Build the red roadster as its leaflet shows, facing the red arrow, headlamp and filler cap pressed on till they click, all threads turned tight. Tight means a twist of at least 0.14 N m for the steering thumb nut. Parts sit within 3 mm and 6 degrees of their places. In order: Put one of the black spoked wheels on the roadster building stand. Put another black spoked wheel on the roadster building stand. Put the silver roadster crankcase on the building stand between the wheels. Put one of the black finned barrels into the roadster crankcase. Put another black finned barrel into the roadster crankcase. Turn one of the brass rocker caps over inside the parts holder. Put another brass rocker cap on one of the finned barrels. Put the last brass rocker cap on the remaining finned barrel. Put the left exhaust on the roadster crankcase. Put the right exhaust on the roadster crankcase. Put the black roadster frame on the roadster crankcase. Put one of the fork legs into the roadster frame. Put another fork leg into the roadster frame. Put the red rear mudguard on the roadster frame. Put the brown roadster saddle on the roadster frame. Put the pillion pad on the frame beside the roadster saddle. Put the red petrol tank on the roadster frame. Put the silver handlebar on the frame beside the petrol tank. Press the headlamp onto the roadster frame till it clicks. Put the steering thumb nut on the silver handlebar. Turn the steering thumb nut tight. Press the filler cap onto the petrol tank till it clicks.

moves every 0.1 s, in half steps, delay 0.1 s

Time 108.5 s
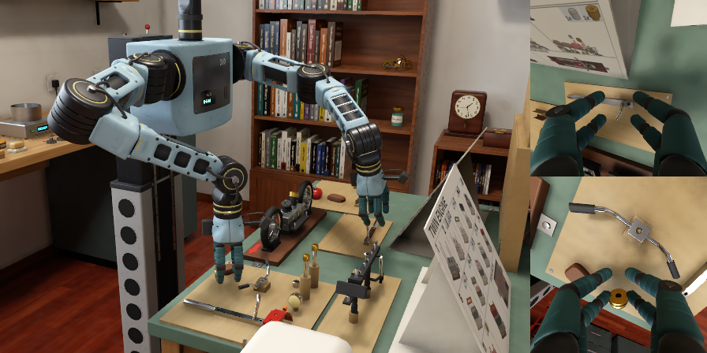C517 R486632507498600500515500401016t518484631i519516631m481518632r481482632e425541488 L576618562525594523465531412036t519526631i519474631m481475631r481525631e540545622

Rm500466481r500533483
hold
Rr500533482
hold
Rm500465480r500534482
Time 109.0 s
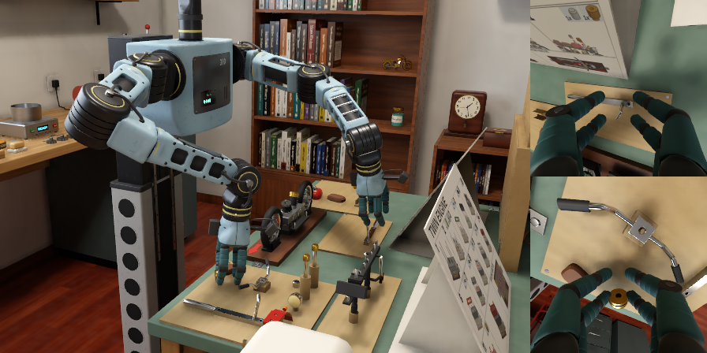C517 R486633507488599498515499401016t518484631i519516631m481518632r481482632e431542487 L576618562525594523465531412036t519526631i519474631m481475631r481525631e540545622

R504502502
R504504502r500534481
R503508501
R503512501m500464479r500535481
R503516501
R501514502r500535480
hold
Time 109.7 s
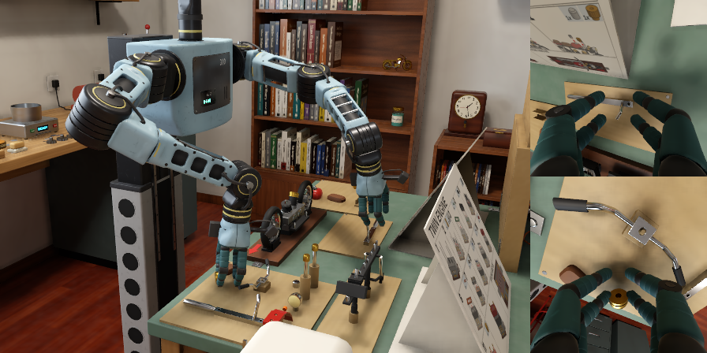C517 R486635507488599498515500401016t518484631i519516631m481518632r481482632e431543487 L576618562525594523465531412036t519526631i519474631m481475631r481525631e540545622

Rr500536480
hold
R504504502m500463478
Rr500536479
hold
Rt500489501i500510500m500471482r500529483
Rt500486501i500513500m500474484r500526484
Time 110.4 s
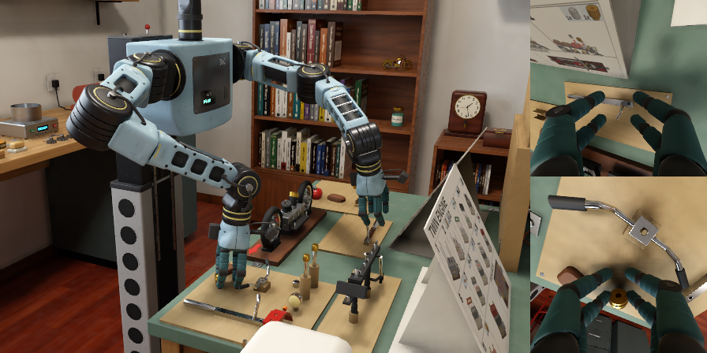C517 R486636507488599498515500401016t518484631i519516631m481518632r481482631e432543487 L576618562525594523465531412036t519526631i519474631m481475631r481525631e540545622

Rt500485501i500515500m500475485r500524485
Rt501488500i500506500m500476486r500522486
Ri500501500m500477487r500521488
Ri500498500m500479488r500519490
Rt500495500i500499500m500480491r500518492
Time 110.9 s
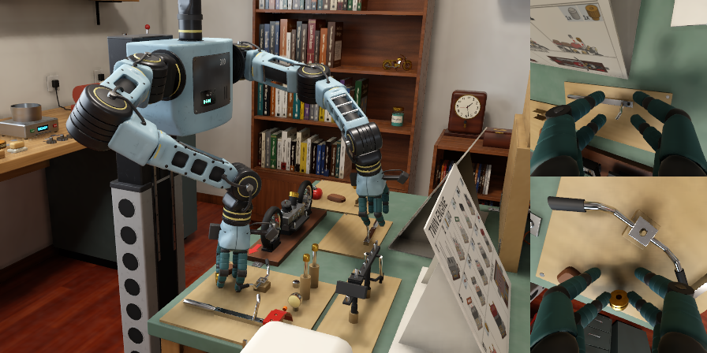C517 R486636507489599498515500401044t519469631i519529631m481519629r481482628e432543487 L576618562525594523465531412036t519526631i519474631m481475631r481525631e540545622

Rt499505500i500492499m500488497r500510498
R501502502500502500500t499515497i500480494m500482494r500515495
Rt500524494i500469488m500472488r500526489
Rt500500501i500505501m500507501r500492502
Rt500493502m500510501r500490502
